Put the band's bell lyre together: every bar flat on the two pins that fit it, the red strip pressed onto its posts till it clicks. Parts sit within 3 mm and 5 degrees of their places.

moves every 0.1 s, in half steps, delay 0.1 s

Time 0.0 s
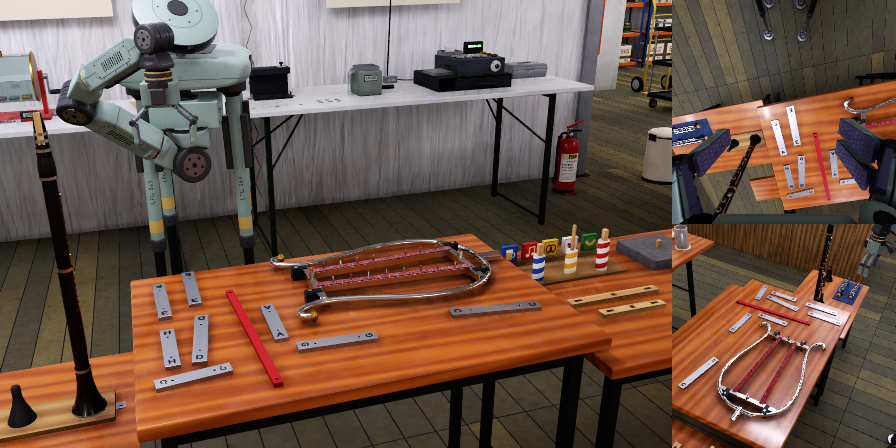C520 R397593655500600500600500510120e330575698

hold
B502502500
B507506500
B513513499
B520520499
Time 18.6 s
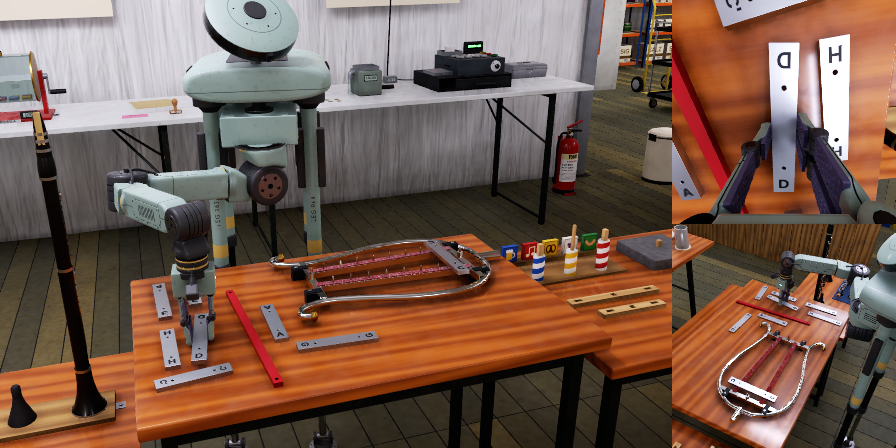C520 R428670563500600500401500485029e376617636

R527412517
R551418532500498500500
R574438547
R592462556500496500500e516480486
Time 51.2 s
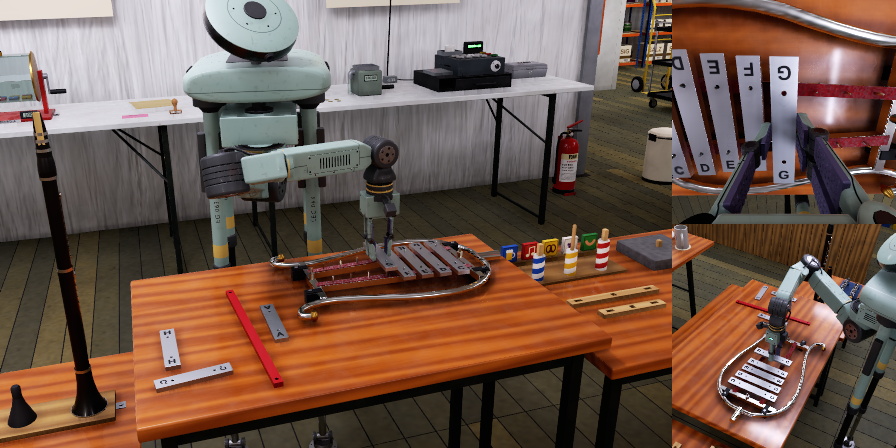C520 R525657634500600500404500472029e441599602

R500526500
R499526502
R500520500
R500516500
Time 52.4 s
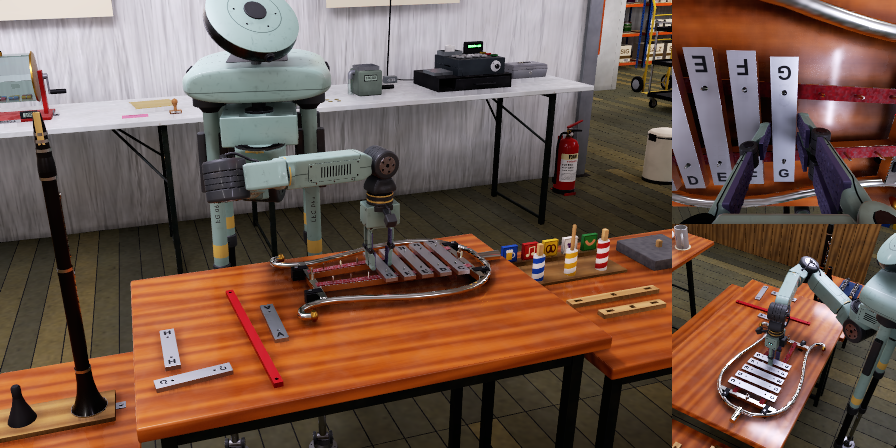C520 R525662634500600500404500471033e441602601

R460440463
R436454440
R421470426e402520516
R416486423
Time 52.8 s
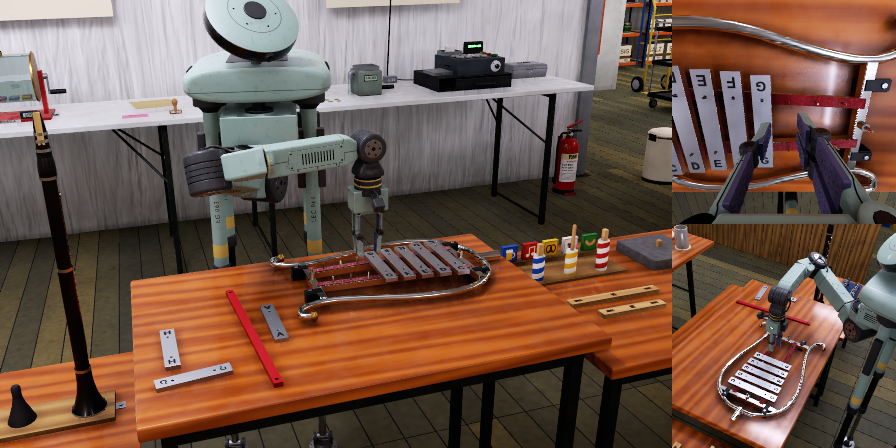C520 R516651625500600500404500471033e431598604

R415496422
R413500421
R413500421
R415500422e424498544
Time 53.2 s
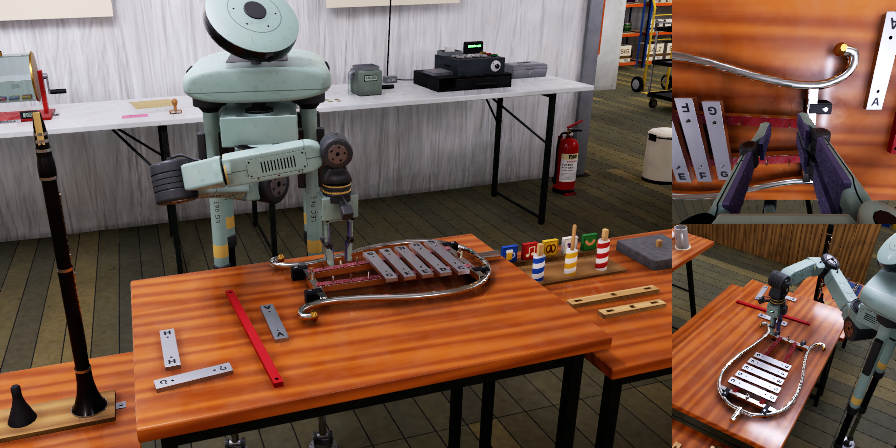C520 R498650609500600500404500471033e411604609

R414502419e429492548
R415504422
R416508423
R420516425e456494539
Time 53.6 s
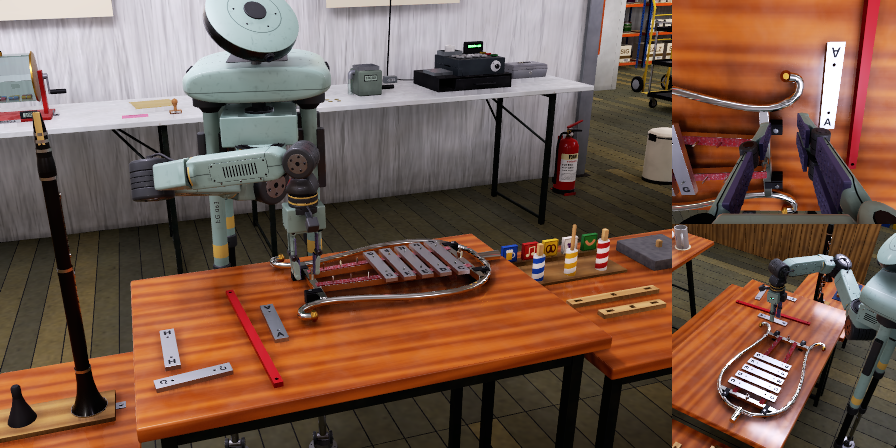C520 R480650593500600501404500471033e397606618

R425524431e463490536
R442532446497498501500
R463540465
R482536484
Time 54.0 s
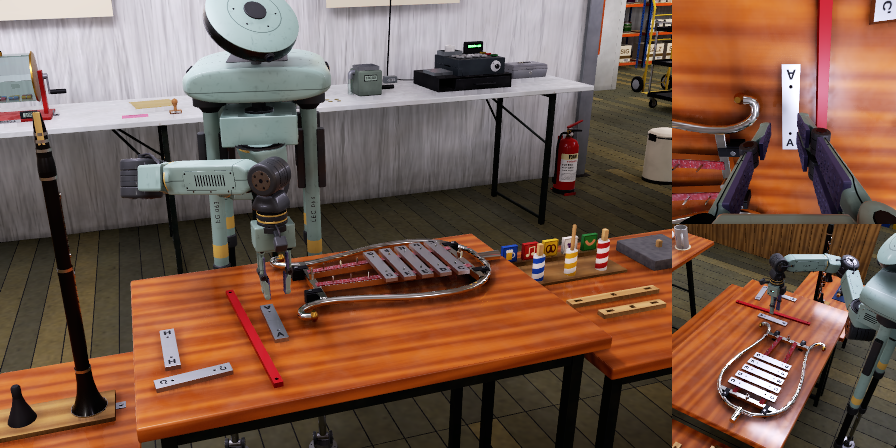C520 R466656580500600500404500470033e389607624

R494518494
hold
hold
hold
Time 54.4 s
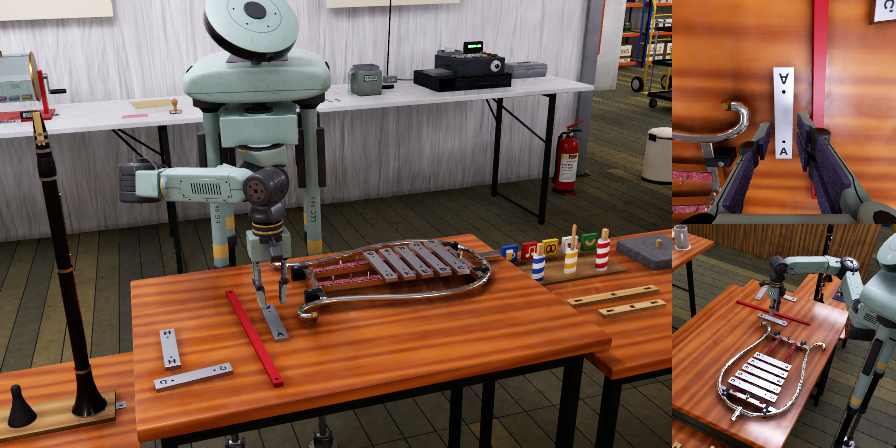C520 R465660579500600500405500470033e388609625

R500520500500500500512
R499540502
R499550502
R500548500500502500500
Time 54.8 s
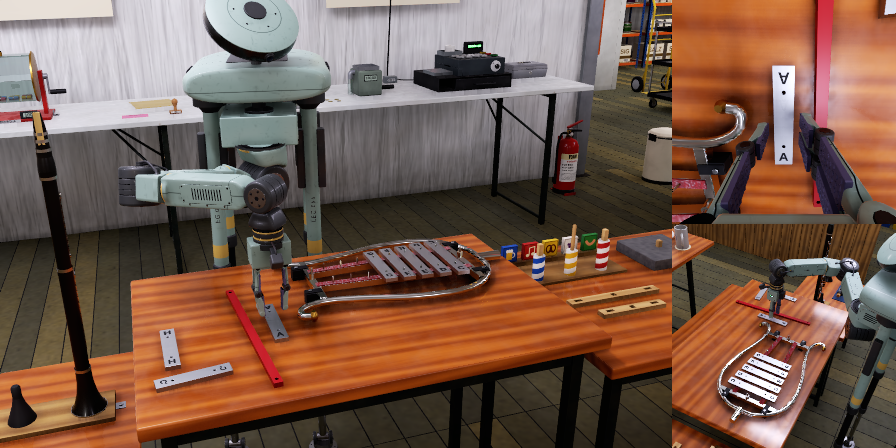C520 R465665579500600500405500470042e387611625

R500536500
R500524500
R500514500
hold
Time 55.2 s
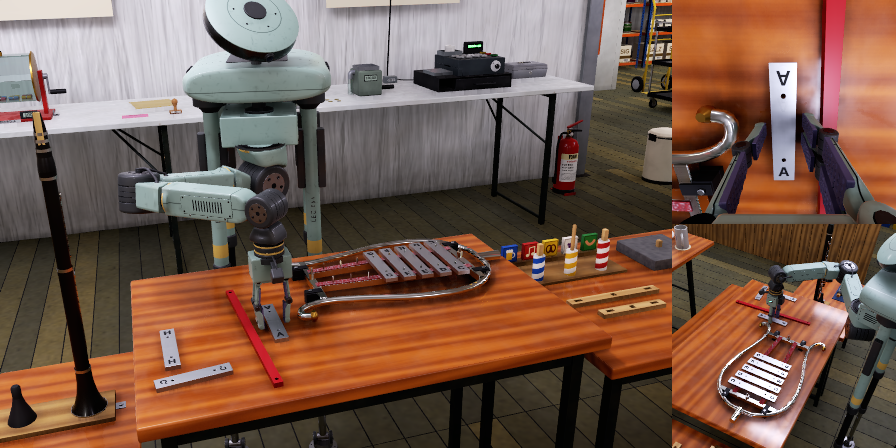C520 R465672579500600500404500471045e387614624

hold
hold
R500498500500500500473
hold
R500500500
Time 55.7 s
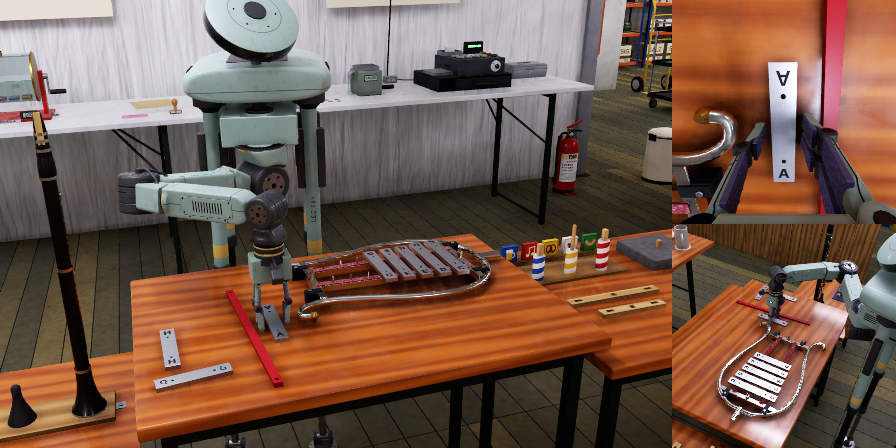C520 R465672579500600500404500471041e387615624

hold
hold
hold
hold
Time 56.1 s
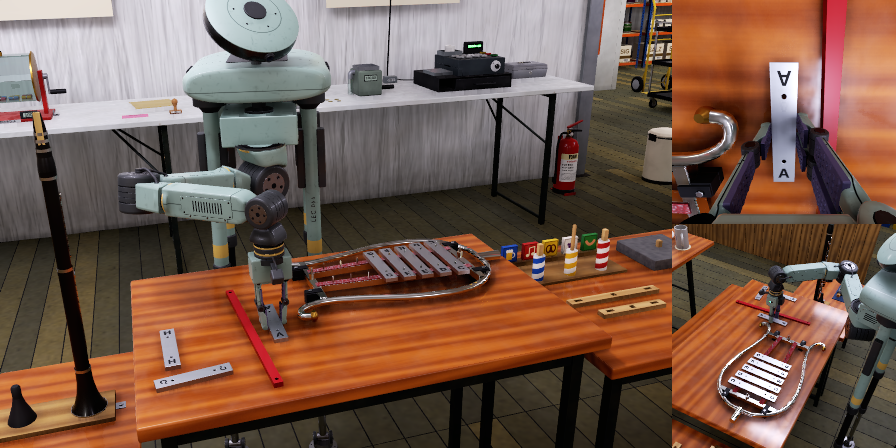C520 R465672579500600500404500471030e387615624

hold
R500486500
R500460500
R506434506
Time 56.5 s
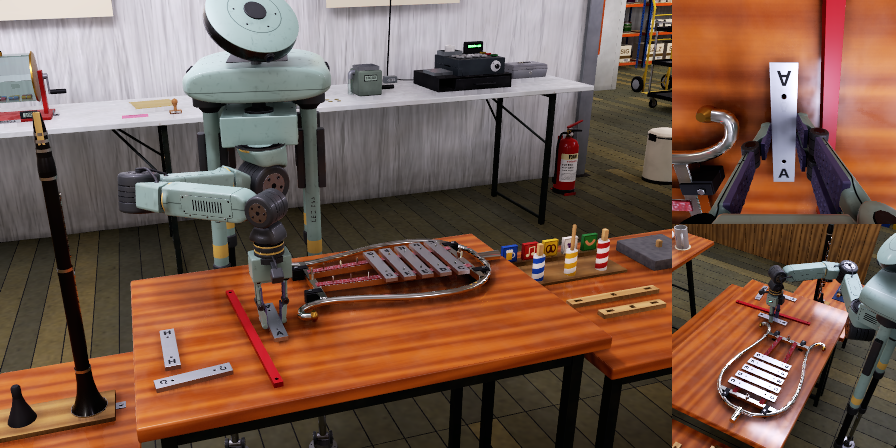C520 R465670579500600500404500471029e387614624

R519416519
R536420537
R555436559
R568460572
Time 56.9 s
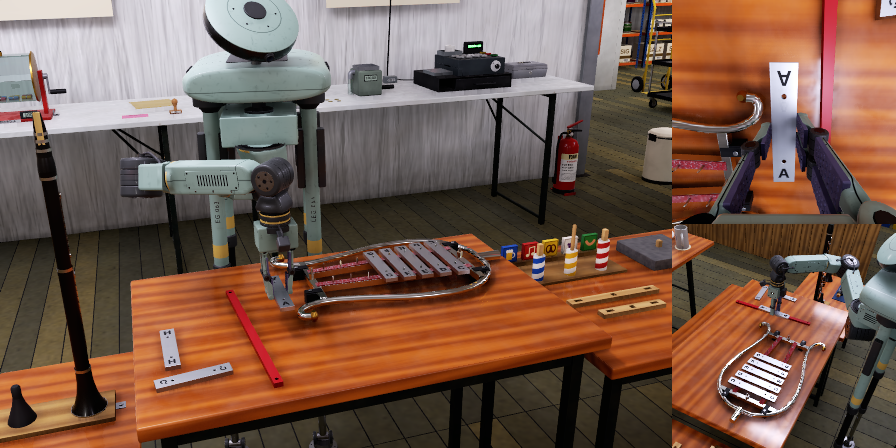C520 R470654584500600500404500471029e389606625

R575478576
R577488580
R576496579e547482471
R578498583
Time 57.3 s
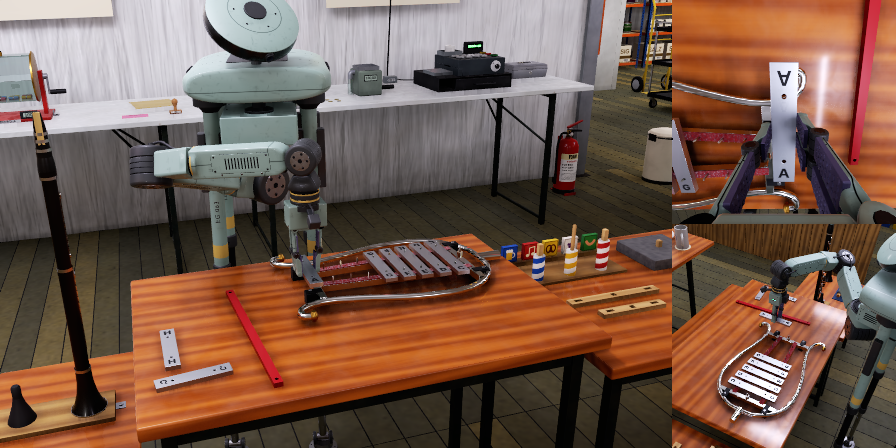C520 R485650600499600499404499471029e396599621

R579502581
R576502579e570494461
R577504580e578512452
R573510575e582504460
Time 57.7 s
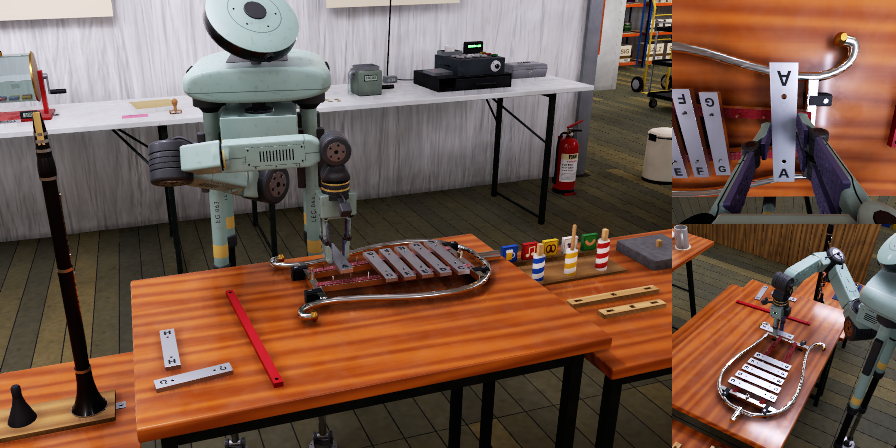C520 R501650617499600499404499471029e410595614

R569516570e581496469
R553524555e567518469
R530534531e543538473
R513532513e518532483
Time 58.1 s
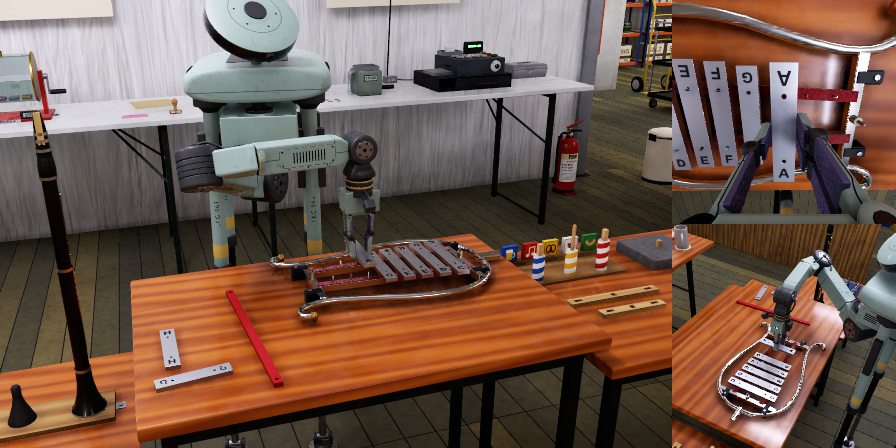C520 R514654630500600500404499471029e426597606

hold
hold
hold
R500500500
R500506500
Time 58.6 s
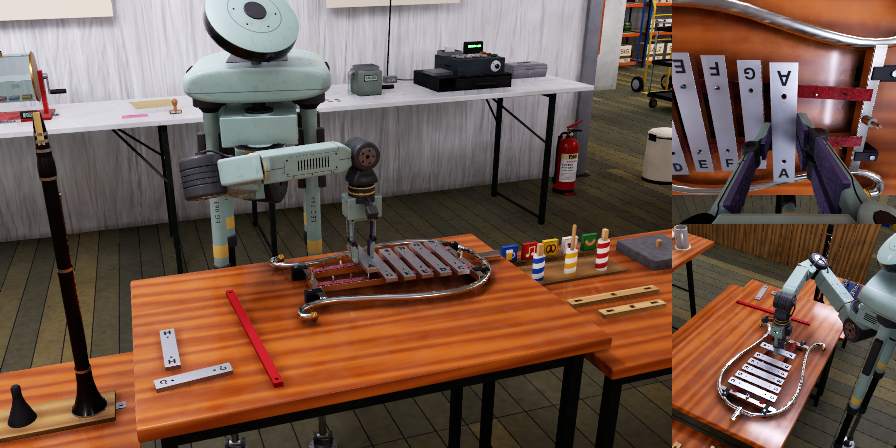C520 R515657631500600500404500471029e429601604

R501514498
R501522498
R503526499
R500526500
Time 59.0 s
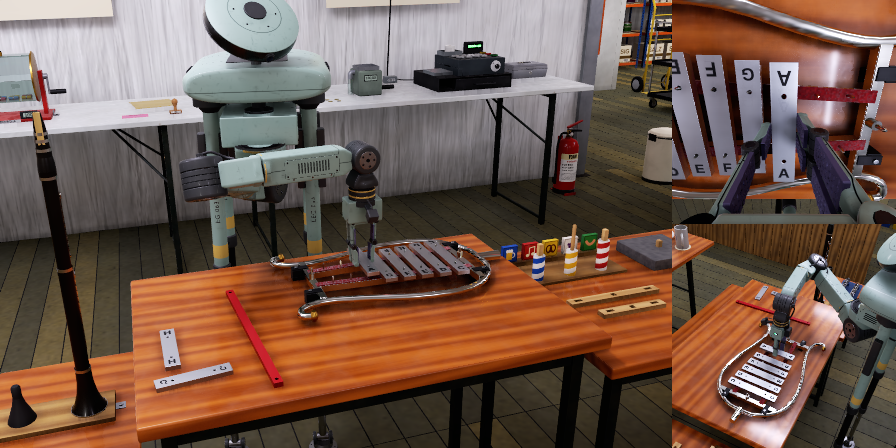C520 R515660631500600500404500471029e429602604

R500520500
R500514500
R500506500
hold
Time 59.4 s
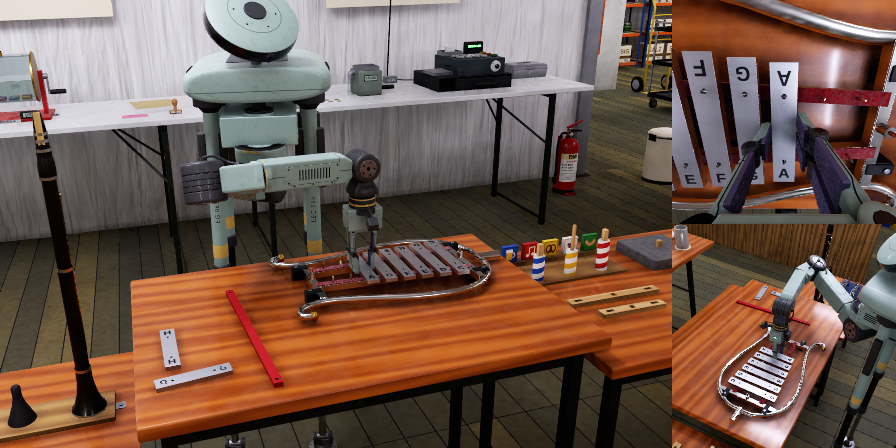C520 R515664631500600500404500471029e429603603

hold
R500504500500500500510
R500504500500500500503
R500488500
R500458500
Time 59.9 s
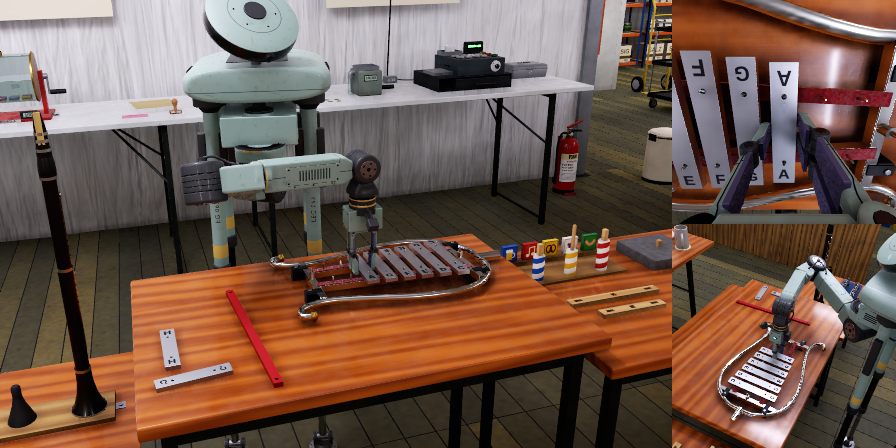C520 R515665631500600500404500471034e429603603

R484438488
R458438469
R435452449e421508523
R418468439
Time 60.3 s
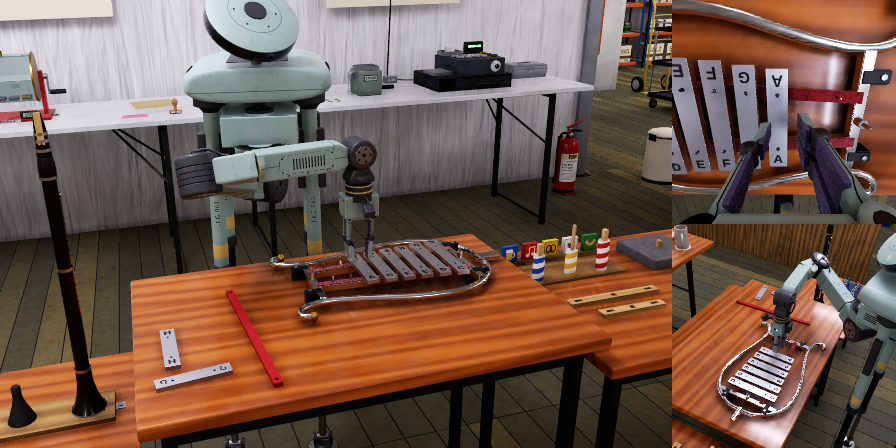C520 R511655628500600500404500471033e424600606

R413486433
R411494431
R409498430e411502555
R409500430e420496558
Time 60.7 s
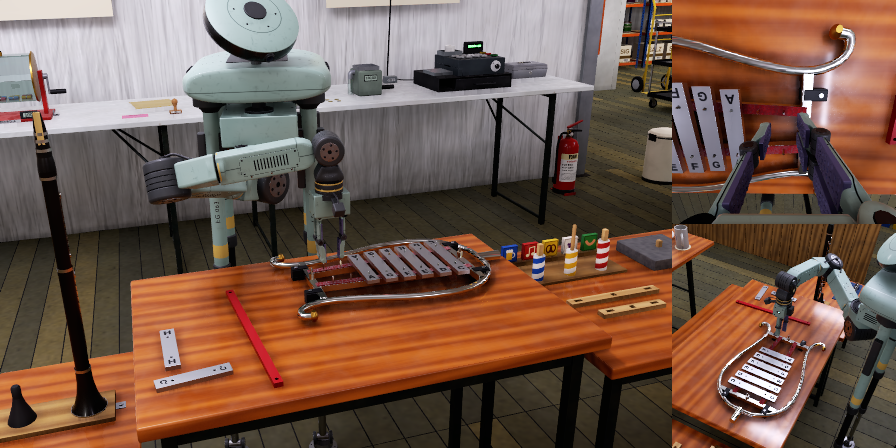C520 R494650615500600500404501471033e405605613

R409500430e430502555
R409500430e439492558
R411500431e448490555
R409500430
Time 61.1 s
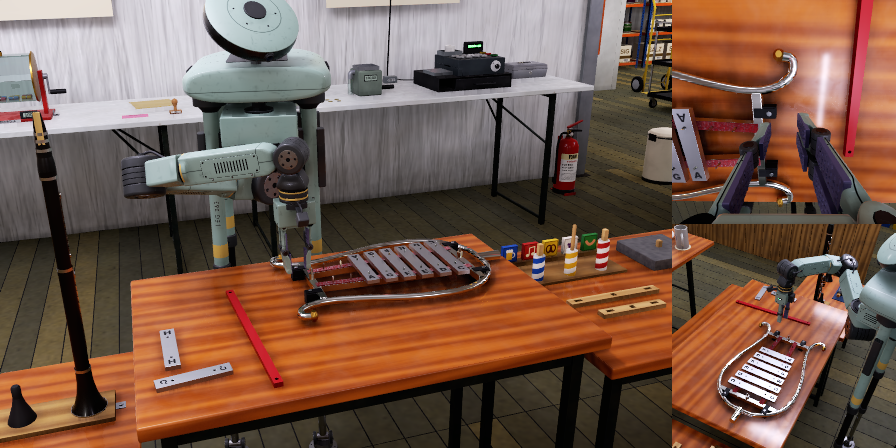C520 R475650600501600501404501471033e389605625

R409500430
R411502431e470500536
R409500430e476484537
R411500431499498502500e483490527
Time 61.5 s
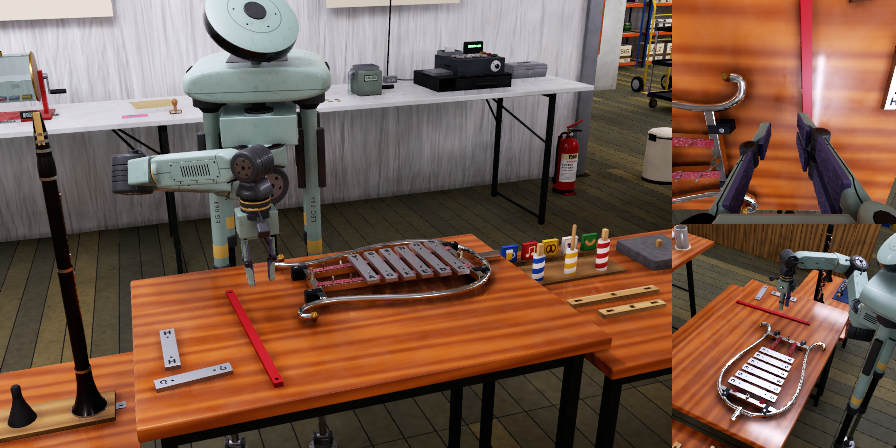C520 R456650586501600501404501471033e381606634

R407500429
R409502430
R409504430
R410508429
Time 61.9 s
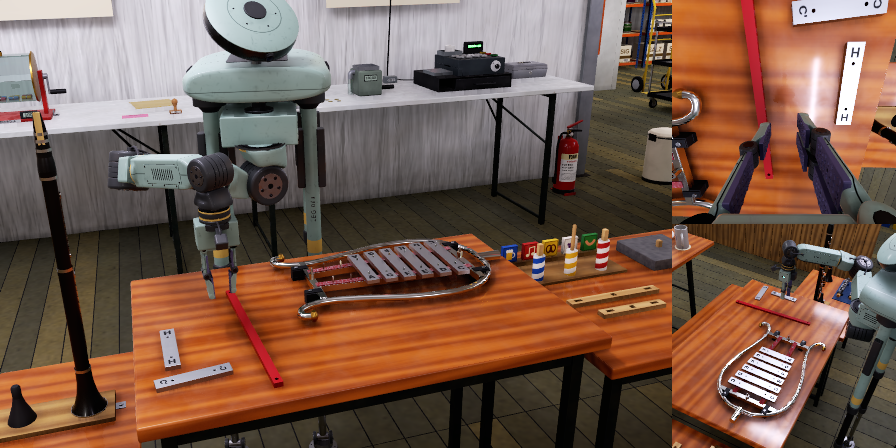C520 R437650572500600501405501470033e378606638

R415516432
R424526440
R442534454
R463540469
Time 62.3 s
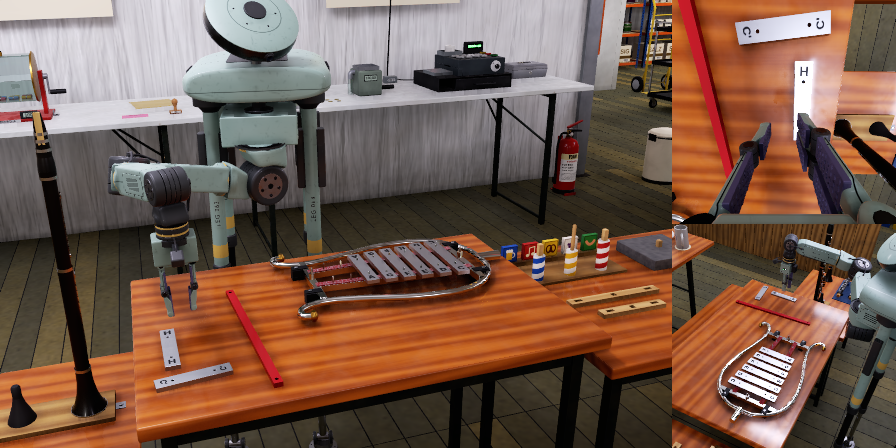C520 R419653558500600501405501470033e378609636

R485534483
hold
R501504498
hold
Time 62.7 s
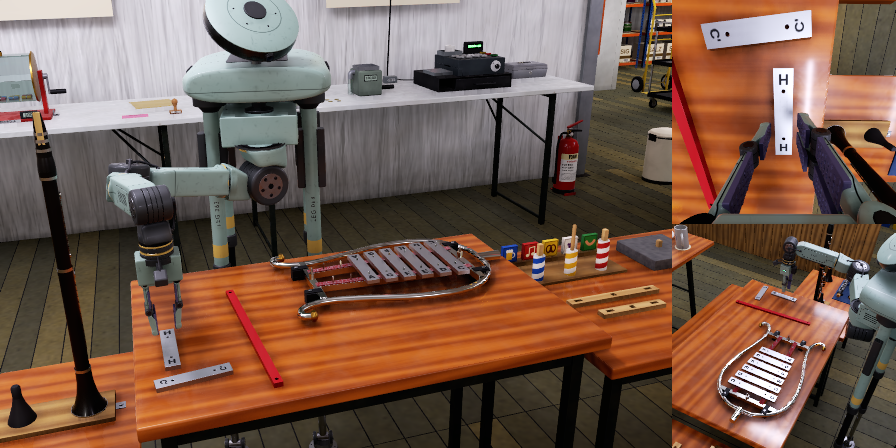C520 R414660554500600501405500470033e378612635

R500500500
R500510500500500500512
R499530497
R500544496
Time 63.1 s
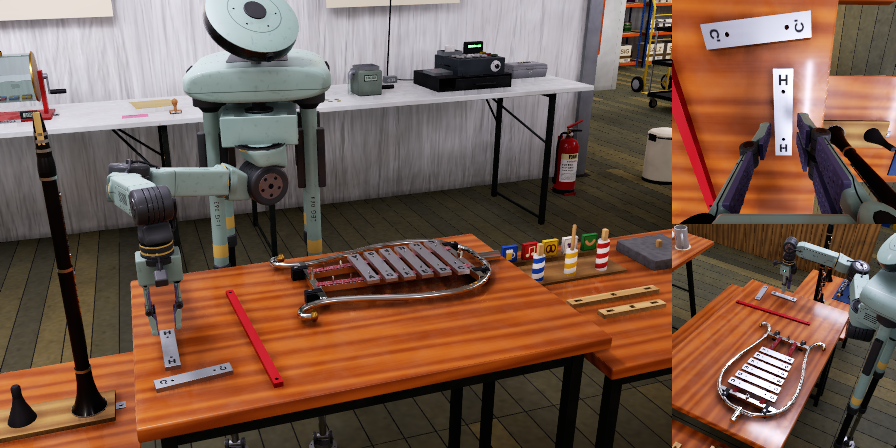C520 R414660554500600500405500470033e378612635

R501550498
R502542501
R500530500
R500518500
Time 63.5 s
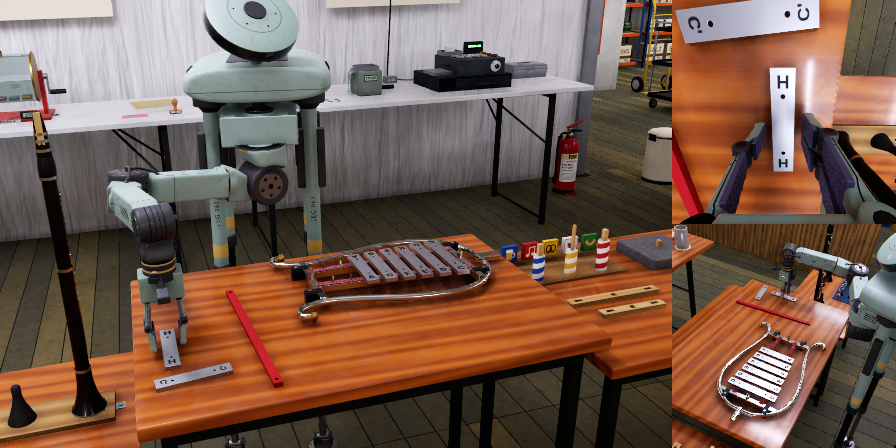C520 R414669553500600500405500470045e377617635

R500508500
hold
hold
R500500500500500500473
hold
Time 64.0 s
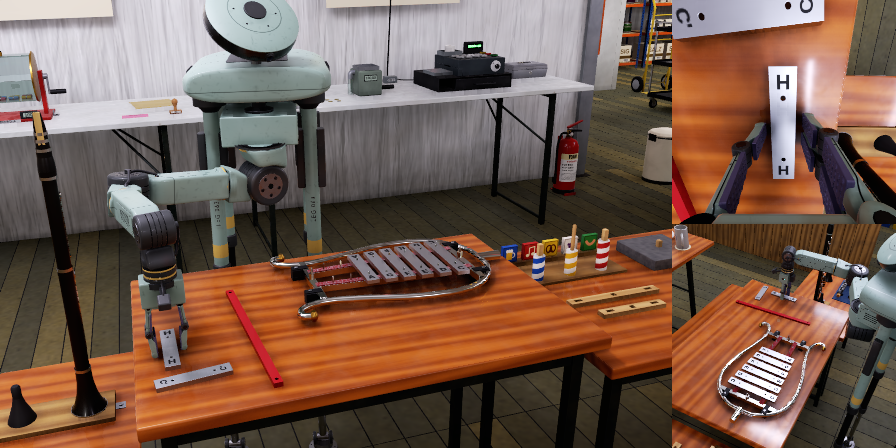C520 R414672553500600500405500470045e377618635

hold
hold
hold
hold
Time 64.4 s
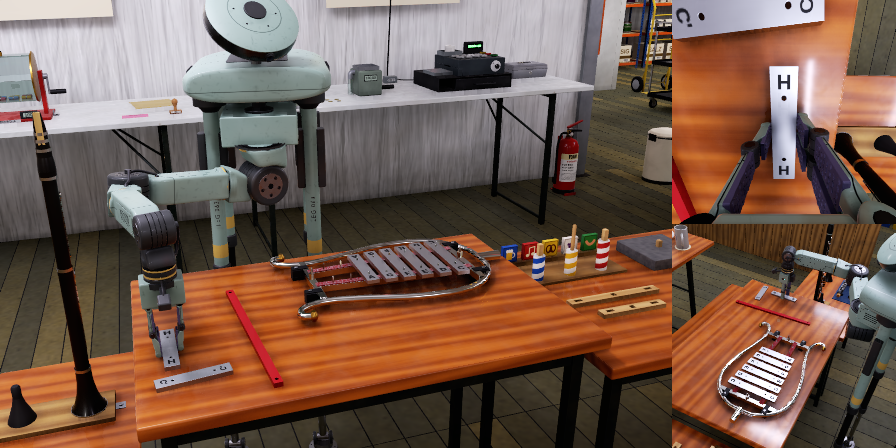C520 R414672553500600500405500470030e377618635

hold
hold
R500496500
R500474500
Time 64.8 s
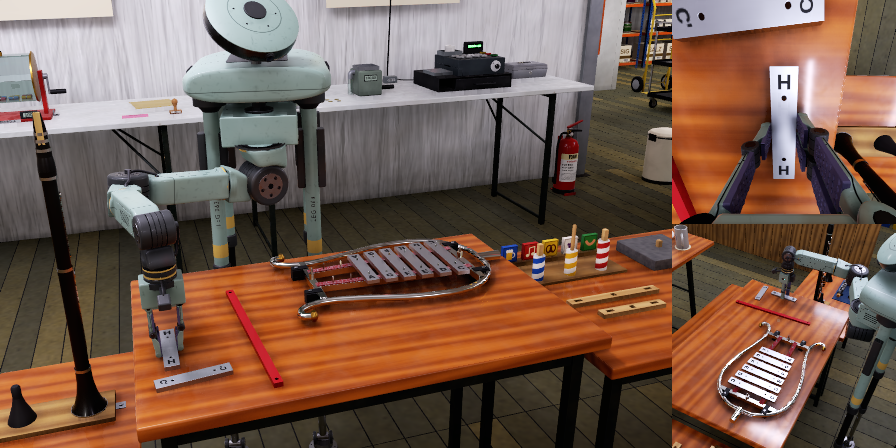C520 R414672553500600500405500470029e377618635

R502446501
R512424510
R528416523
R550428541
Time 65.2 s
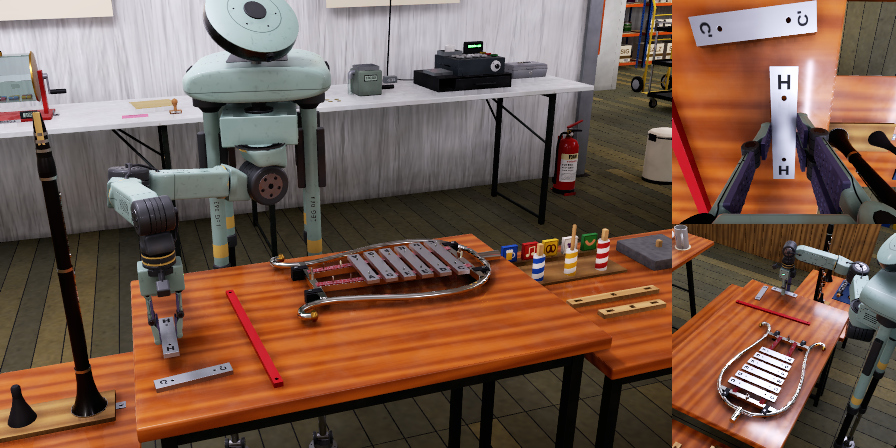C520 R415663554500600500405500470029e378613635

R569446556
R579470567
R584482570501502498500e497492508
R585492571
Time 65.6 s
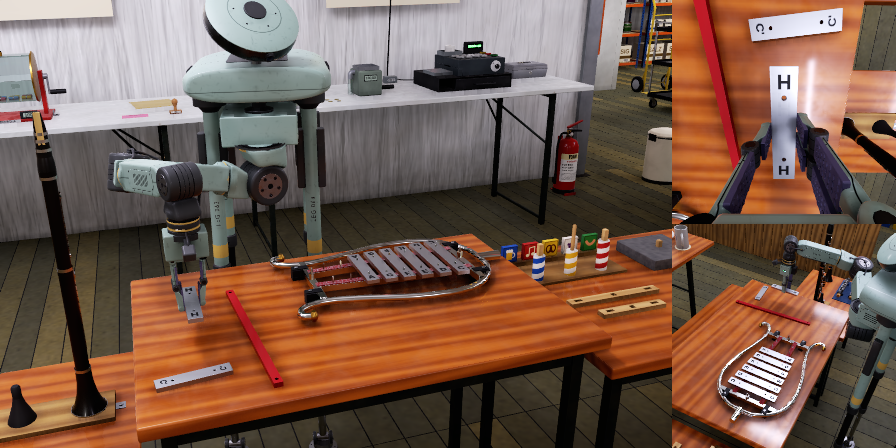C520 R428651564499600500405499470029e378606638

R585498571
R585500571
R587500572
R586500569
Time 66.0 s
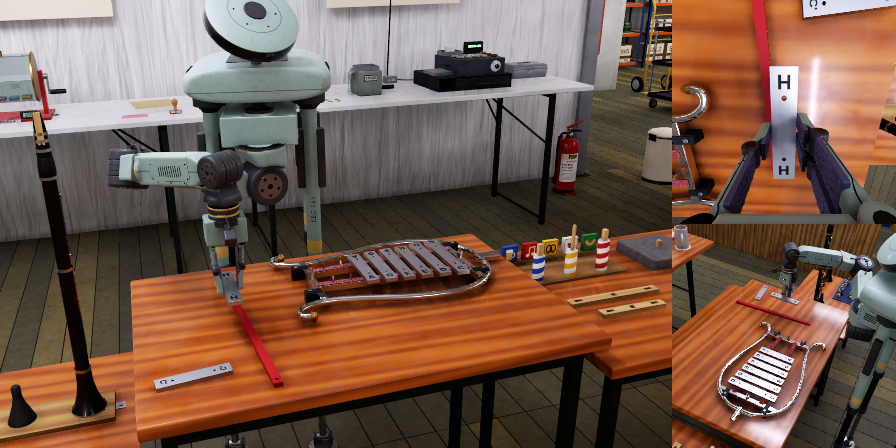C520 R445650579500600500404499471029e378604638

R586500569
R585500568
R586500569
R587500572
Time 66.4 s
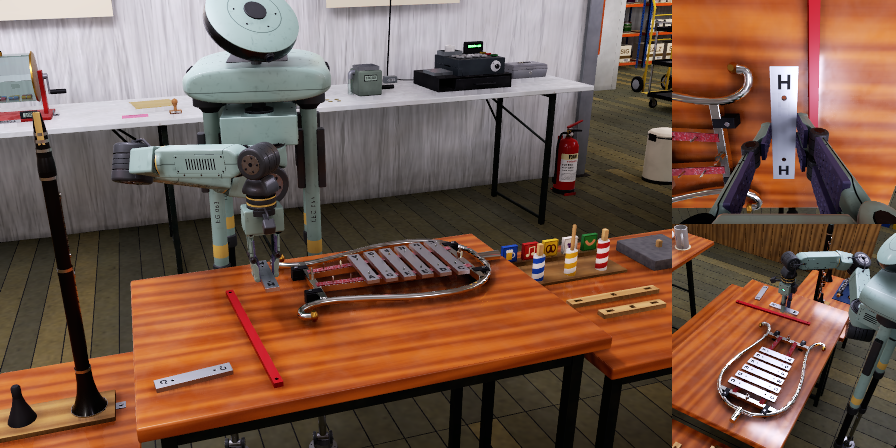C520 R463650593500600500404500471029e383600634

R587500572
R585500571e553480458
R585500568e561506442
R586502569e569506440
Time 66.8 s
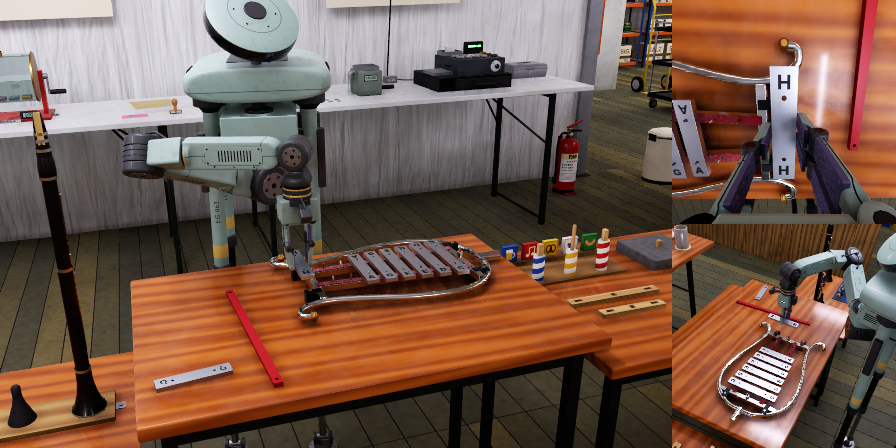C520 R481650608500600500404499471029e392594627

R585506568e577510438
R580512565500502500500e581514440
R567518555e574506455
R545530538e550504473
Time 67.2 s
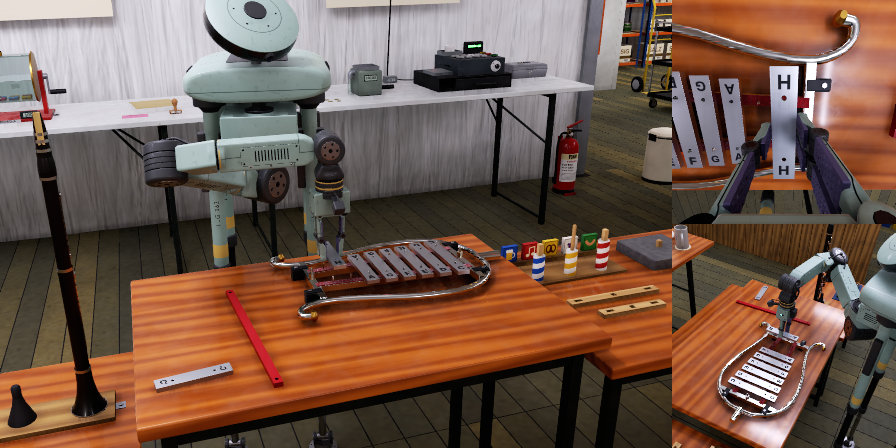C520 R498651622500600500404499472029e408596614

R523534519
R507524507
hold
hold
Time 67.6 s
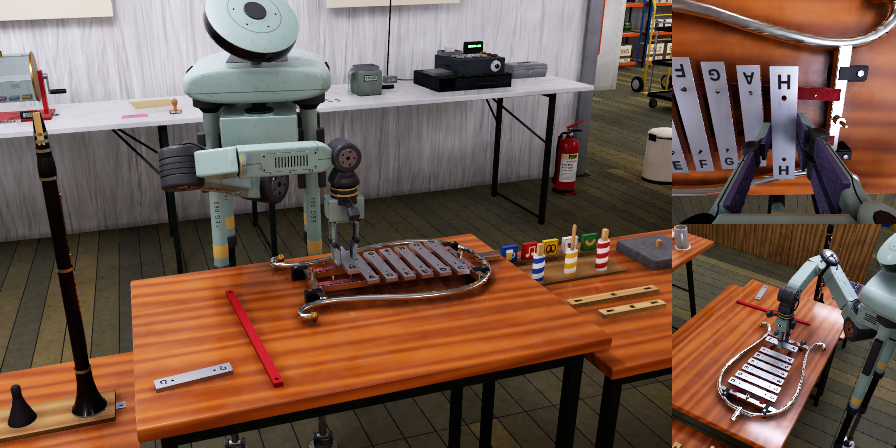C520 R504657628499600500404499472029e416597610

hold
R501510498500498500500
R503520499
R503526499
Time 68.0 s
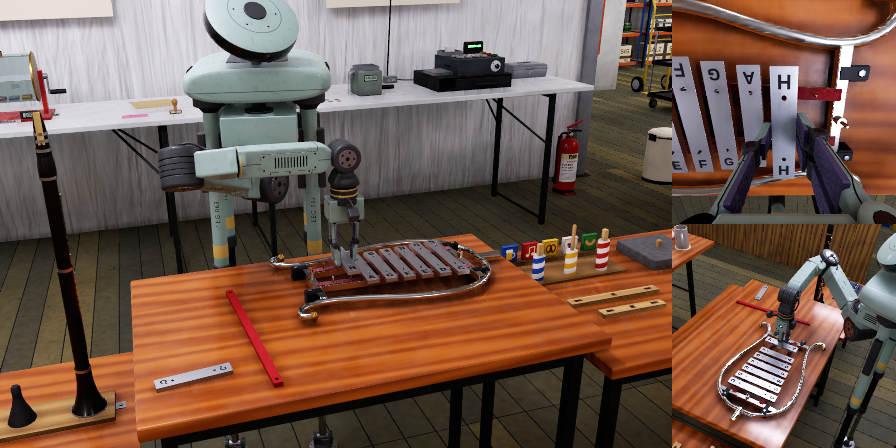C520 R504658628500600500404500472029e416597610

R500524500
R500522500
R500518500
hold
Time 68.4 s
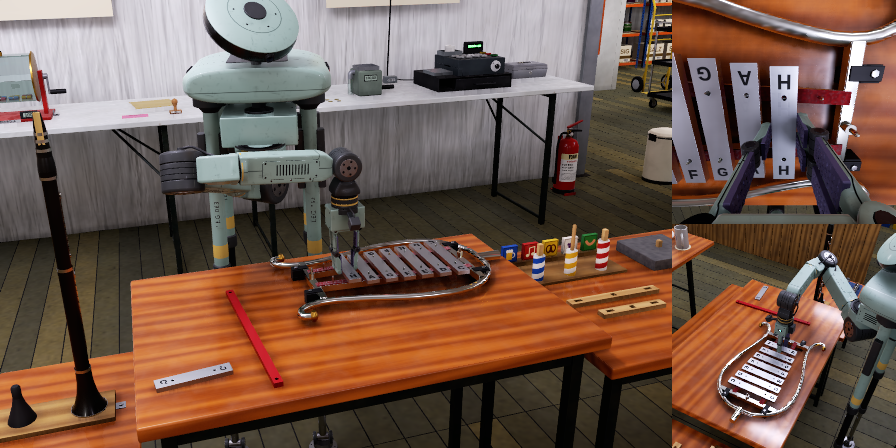C520 R505663628500600500404500471029e416599609

hold
hold
R500500500500500500510
R500500500500500500503
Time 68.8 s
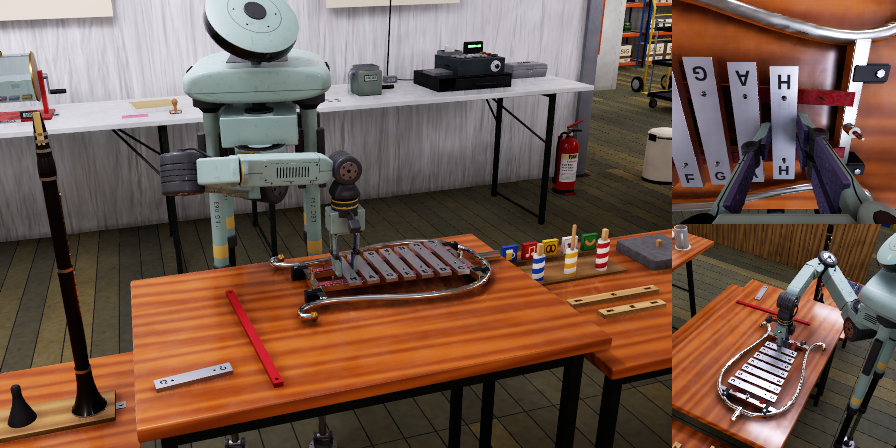C520 R505664628500600500404500471029e416600608

R498486499
R498460499
R490442486500504500500
R473440461500514500500
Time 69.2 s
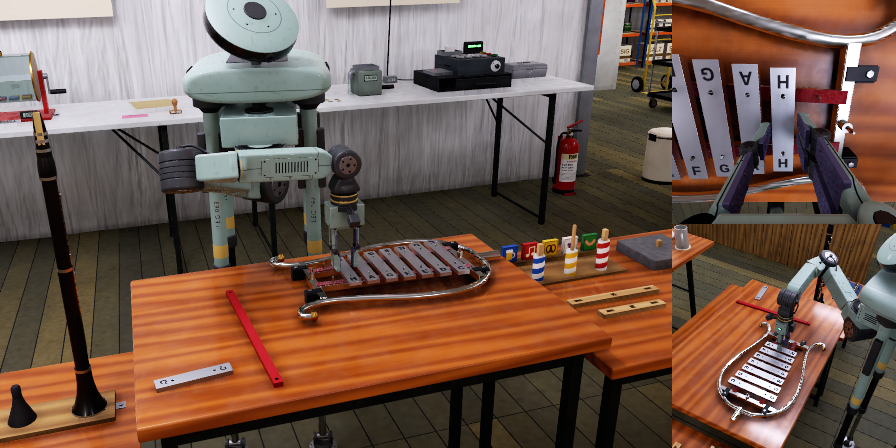C520 R504659627500600500404500471033e416598609

R454452435500524500500
R441468418500532500500
R437486413500534500500e437514531
R432494409500536500500
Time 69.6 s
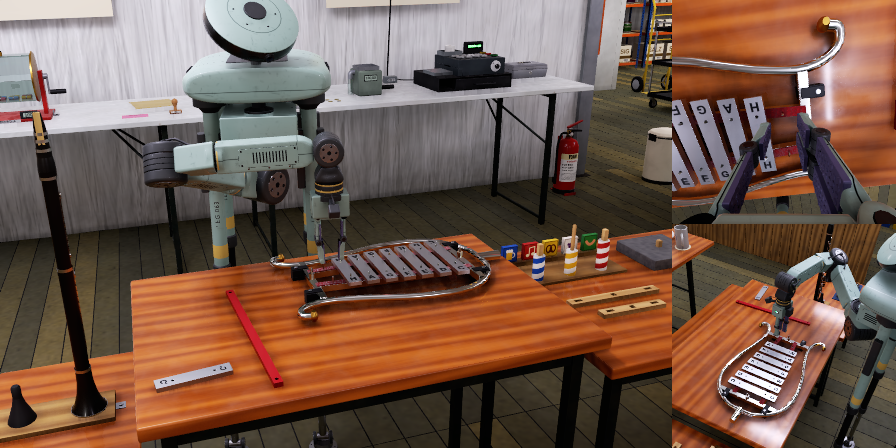C520 R494650614500600500401500489033e406596615

R434498410500536500500
R433500408499536502500
R435500409499536502500
R436500410499536502500
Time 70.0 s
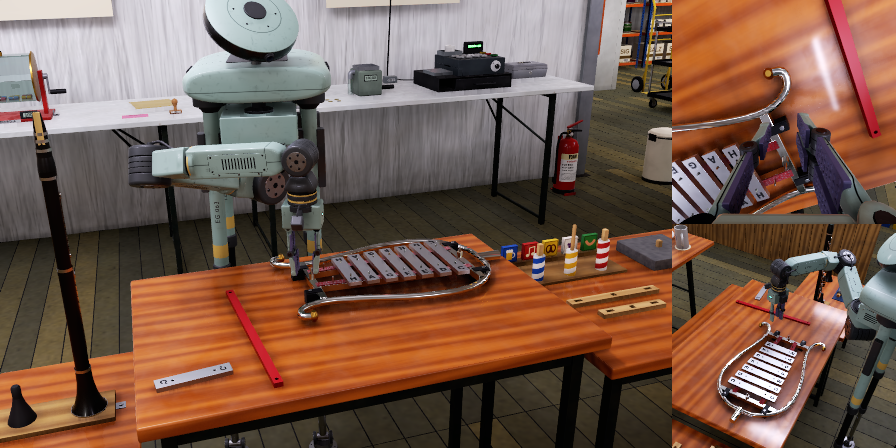C520 R480650595500600500401500515033e396599622

R435500412500536500500
R434502410497536501500
R433502408497536501500
R436500410499536502500
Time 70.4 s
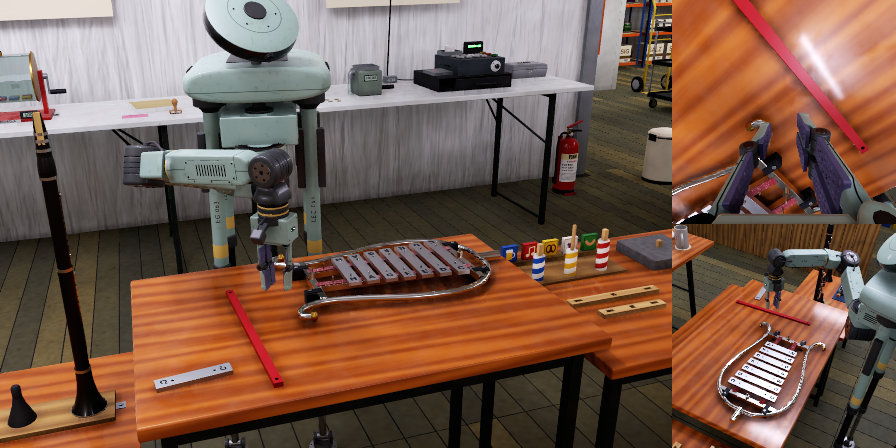C520 R467650576501600500408500540033e391600625

R436500410499536502500e504506493
R435500412499536502500e508510488
R435500409497536501500
R435502409497536501500
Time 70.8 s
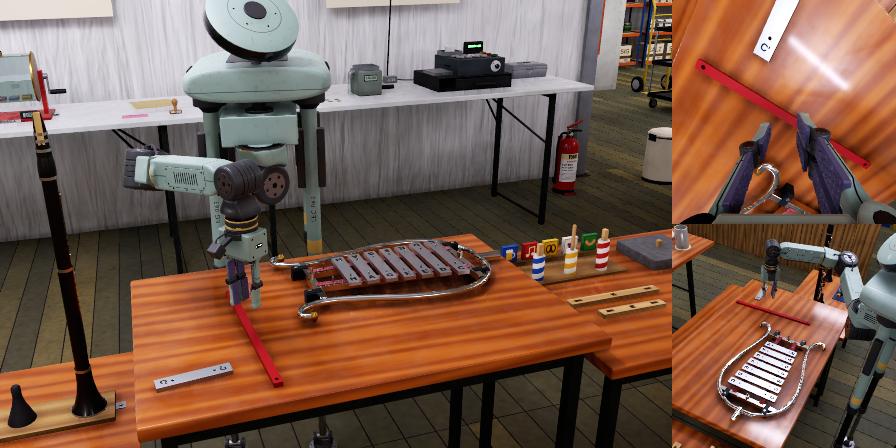C520 R453650557500600501422500562033e392601623

R436504410497536501500
R435508409499536502500
R442516416499536502500
R446526421499536502500
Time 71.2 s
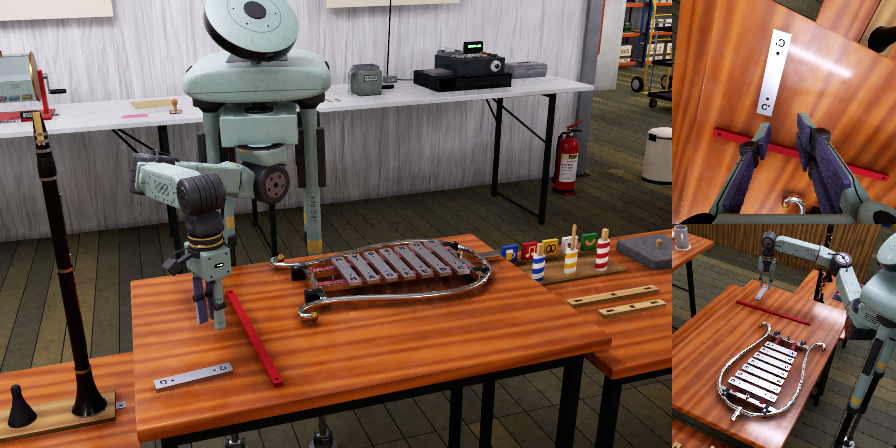C520 R439651539500600501440500580033e397603619

R460536437497532501500
R475542461497526501500
R490534479497518501500
hold
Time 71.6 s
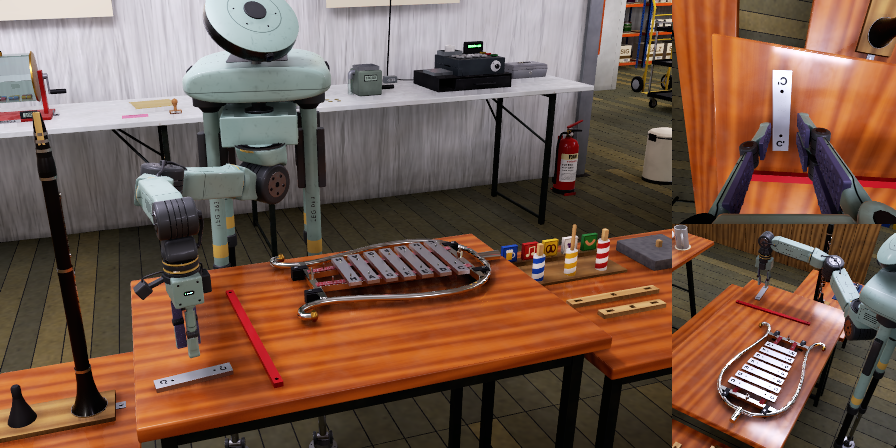C520 R431658528500600501459500591033e403607613

hold
hold
R500500500
R500512500500500500512
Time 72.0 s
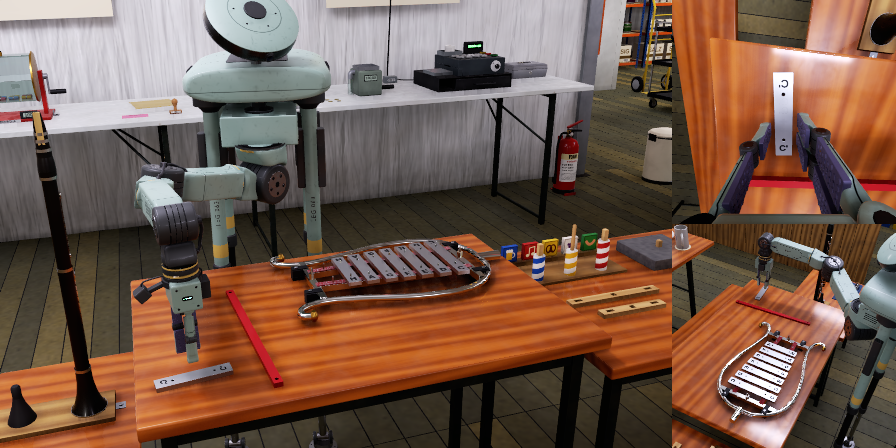C520 R431659527500600500461500592033e403608613

R502530501
R503546502
R503550499
R500542500
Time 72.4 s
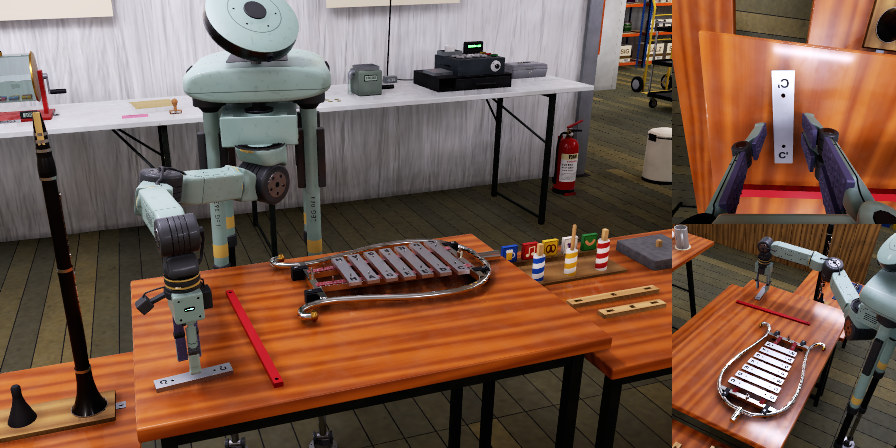C520 R432666527500600500461500592045e402610613

R500530500
R500518500
hold
hold
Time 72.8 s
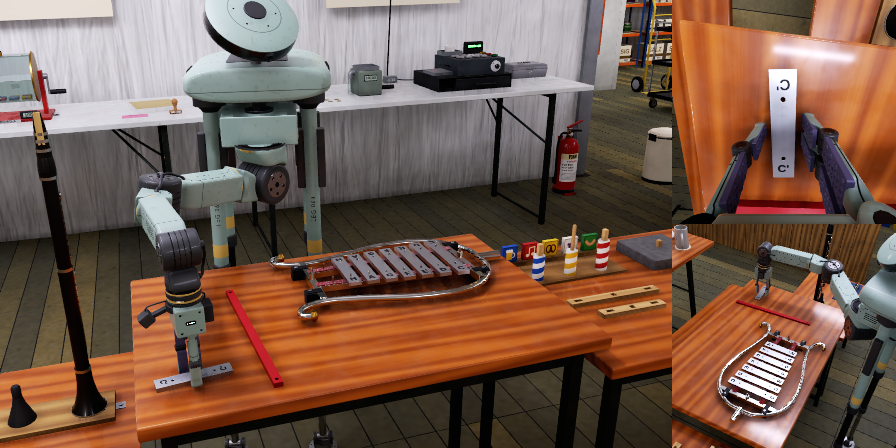C520 R431672527500600500461500592045e401614613

hold
R500500500500500500473
hold
hold
hold
